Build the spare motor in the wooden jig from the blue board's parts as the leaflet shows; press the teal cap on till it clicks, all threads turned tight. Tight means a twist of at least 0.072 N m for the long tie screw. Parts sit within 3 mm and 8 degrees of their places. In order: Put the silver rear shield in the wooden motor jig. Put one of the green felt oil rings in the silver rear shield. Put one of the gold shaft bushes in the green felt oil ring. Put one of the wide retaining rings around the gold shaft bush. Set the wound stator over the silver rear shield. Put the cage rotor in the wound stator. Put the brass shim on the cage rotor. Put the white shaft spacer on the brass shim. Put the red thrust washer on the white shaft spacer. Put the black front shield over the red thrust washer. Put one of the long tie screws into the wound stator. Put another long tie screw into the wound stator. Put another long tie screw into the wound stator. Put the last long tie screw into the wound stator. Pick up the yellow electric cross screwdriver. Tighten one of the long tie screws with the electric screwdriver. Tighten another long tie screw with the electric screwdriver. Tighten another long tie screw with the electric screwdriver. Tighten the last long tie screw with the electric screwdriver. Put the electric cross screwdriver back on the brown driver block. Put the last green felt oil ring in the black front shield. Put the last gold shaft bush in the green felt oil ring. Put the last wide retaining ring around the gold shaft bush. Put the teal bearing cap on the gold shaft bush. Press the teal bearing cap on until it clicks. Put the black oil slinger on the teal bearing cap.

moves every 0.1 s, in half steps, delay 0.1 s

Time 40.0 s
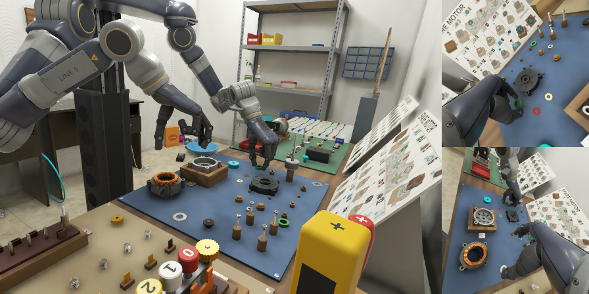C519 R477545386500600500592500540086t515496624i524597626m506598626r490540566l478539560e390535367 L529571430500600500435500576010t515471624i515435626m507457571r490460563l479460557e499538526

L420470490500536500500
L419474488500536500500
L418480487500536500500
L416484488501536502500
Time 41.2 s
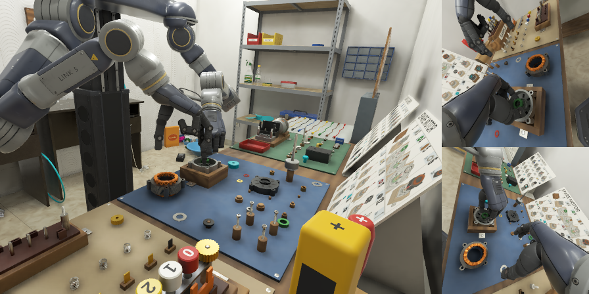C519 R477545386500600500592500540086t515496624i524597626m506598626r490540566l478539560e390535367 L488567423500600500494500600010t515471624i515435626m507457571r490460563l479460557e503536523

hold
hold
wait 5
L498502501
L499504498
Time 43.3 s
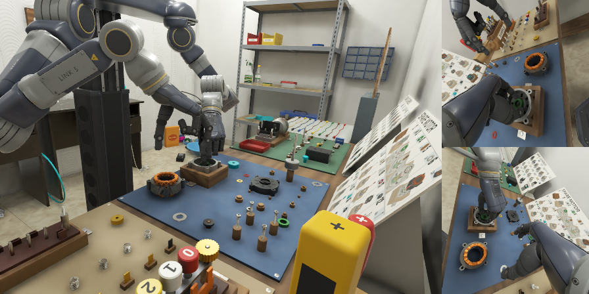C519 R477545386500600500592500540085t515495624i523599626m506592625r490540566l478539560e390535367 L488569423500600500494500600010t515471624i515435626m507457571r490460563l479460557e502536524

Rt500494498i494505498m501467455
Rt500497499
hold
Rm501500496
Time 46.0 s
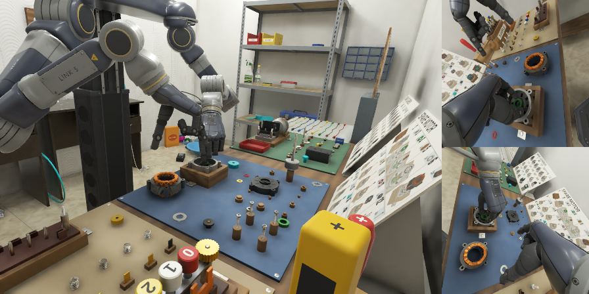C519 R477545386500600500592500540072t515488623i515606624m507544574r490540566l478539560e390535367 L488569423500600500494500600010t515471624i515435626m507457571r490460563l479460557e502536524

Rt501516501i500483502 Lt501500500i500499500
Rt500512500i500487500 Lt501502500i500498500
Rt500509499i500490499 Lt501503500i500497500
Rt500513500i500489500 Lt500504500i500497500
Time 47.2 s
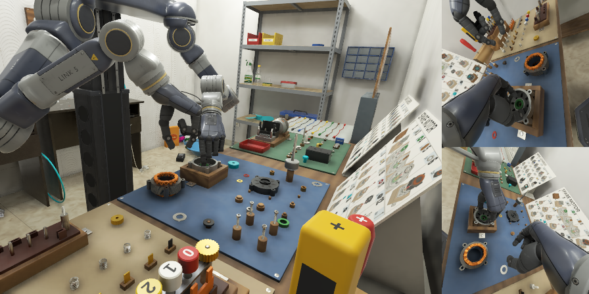C519 R477545386500600500592500540010t515527623i516562624m507544573r490540565l479539559e390535367 L488569423500600500494500600018t515476624i515430626m507457574r490460566l478461559e502536524

Rt500496501i499506501m500500501r500500501l500500501
Rt500502500i500499500m500499500r500501500l500500499
Rt499494502i499507502m500500502r500500501l500500501
hold
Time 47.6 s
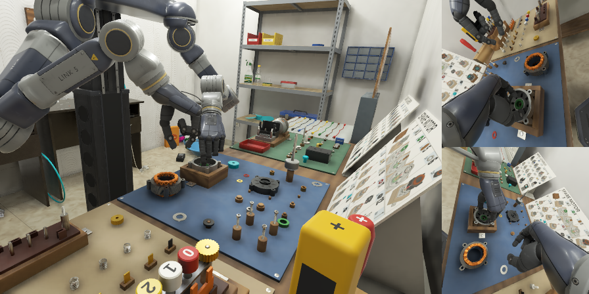C519 R477545386500600500592500540009t516529623i516563624m506543573r490540565l479539559e390535367 L488569423500600500494500600018t515476624i515430626m507457574r490460566l478461559e502536524

hold
Rt500499500 L498490501
L498474501
L505454507
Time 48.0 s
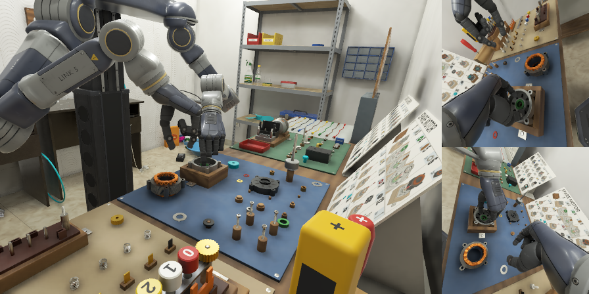C519 R477545386500600500592500540015t515526625i515567626m507544575r490540566l478539559e390535367 L488568423499600500494500600018t515476624i515430626m507457574r490460566l478461559e502536523

L513438515
L527428528
L540424540e530460526
L553426551
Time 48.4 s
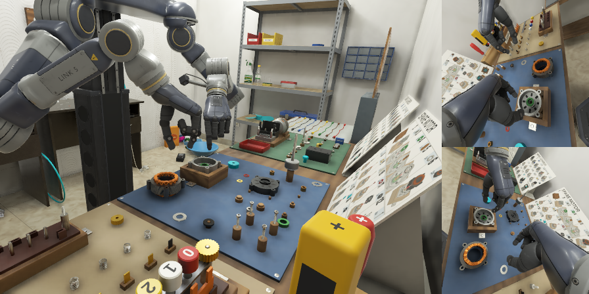C519 R477545386500600500592500540015t515526624i515567626m507544575r490540566l478539559e390535367 L492554427500600500494500600018t515476624i515430626m507457574r490460566l478461559e507532523

L560432558
L562440562
L562446562
R504496495 L556458556
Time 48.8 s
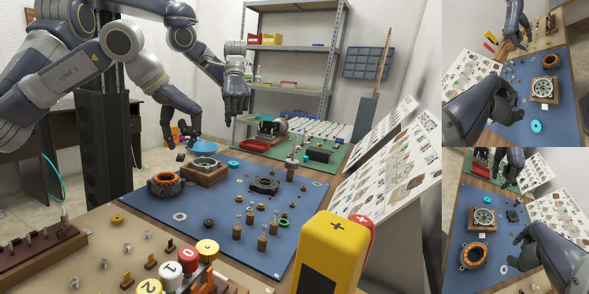C519 R477545386500600500592500540015t515526624i515567626m507544575r490540566l478539559e390535368 L506540439500600499494501600018t515476624i515430626m507457574r490460566l478461559e510524534

R515494487500502500500 L549470549
R534498482500504500500 L538484537
R552506481500504500500 L523496523e495492518
R572514484500506500500 L511502512
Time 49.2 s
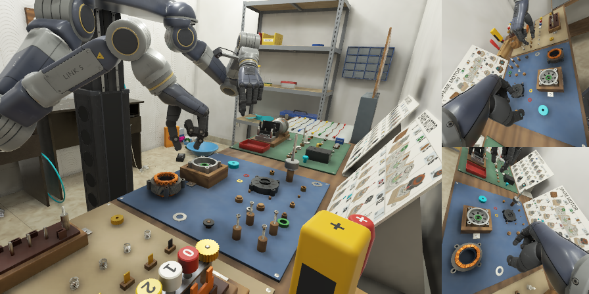C519 R482544383500600500593500538015t515526624i515567626m507544575r490540566l478539559e393533365 L515534449500600499494501600018t515476624i515430626m507457574r490460566l478461559e508521541

R586520494499508498500 L503502505
R594524505499508498500e571482487
R595526517499508498500e575480492
R593524525499508498500
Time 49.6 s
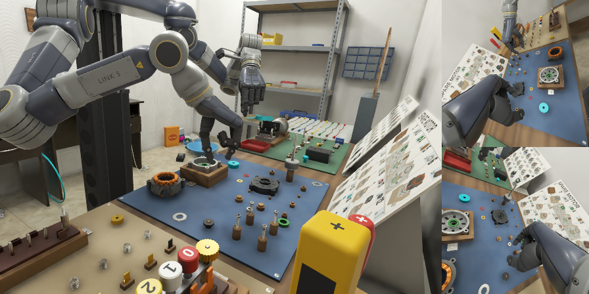C519 R502549382499600500594501533015t515526624i515567626m507544575r490540566l478539559e406529361 L517535450500600500494500600018t515476624i515430626m507457574r490460566l478461559e508520543

R593524533499508498500
R591526537499508498500
R589526541501508497500
R588526543501508497500
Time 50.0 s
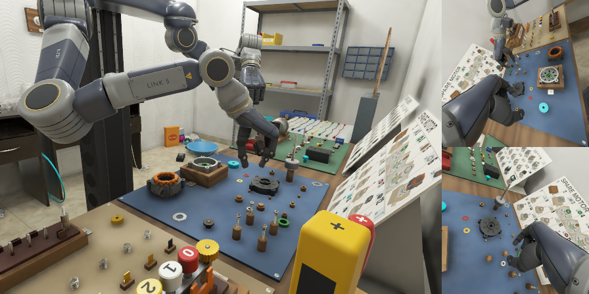C519 R522555389499600500596501528015t515526624i515567626m507544575r490540566l478539559e424526363 L516535450500600500494500600018t515476624i515430626m507457574r490460566l478461559e507520543

R586526547499510498500e577480530
R583526550498510497500e576478535
R583528552501508497500e574478544
R580530552501508497500
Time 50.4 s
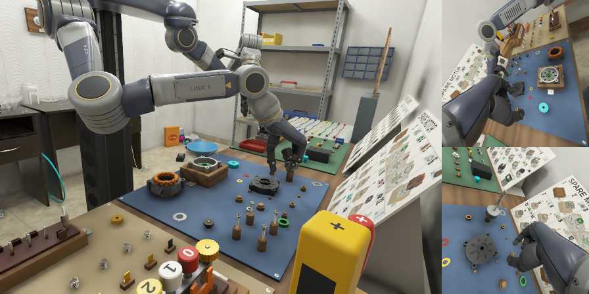C519 R541561399499600500598501522015t515526624i515567626m507544575r490540566l478539559e440522369 L517535450500600500494500600018t515476624i515430626m507457574r490460566l478461559e507520543

R574532551499508498500
R562532544499506498500
R548530537501506497500
R530526526
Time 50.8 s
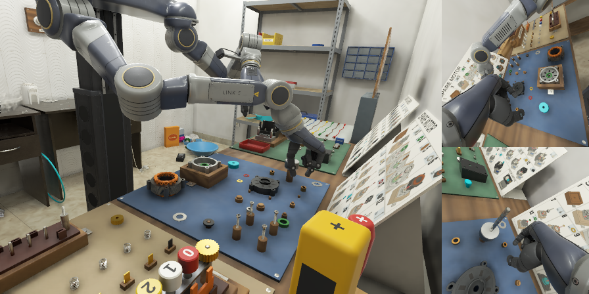C519 R557568409499600500599501517015t515526624i515567626m507544575r490540566l478539559e455517382 L517535450500600500494500600018t515476624i515430626m507457574r490460566l478461559e507520543

R515522514499504498500
R505514504
hold
hold
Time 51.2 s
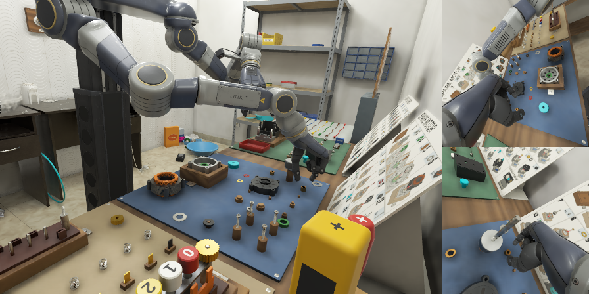C519 R561572412499600500599501514015t515526624i515567626m507544575r490540566l478539559e459516388 L517535450500600500494500600018t515476624i515430626m507457574r490460566l478461559e507520543

hold
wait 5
L496498498
hold
hold
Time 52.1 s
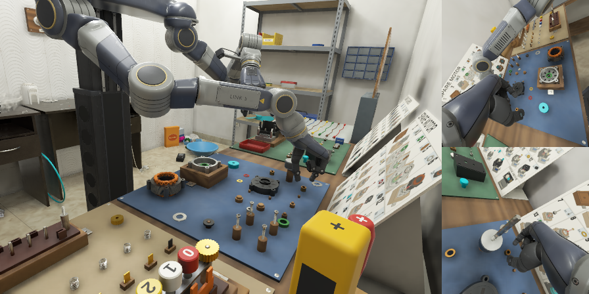C519 R561572412499600500599501514015t515526624i515567626m507544575r490540566l478539559e459516388 L516535450499600500494500600018t515476624i515430626m507457574r490460566l478461559e508520543

R497500499
R496512498
R496524498
R496528498
R497524499
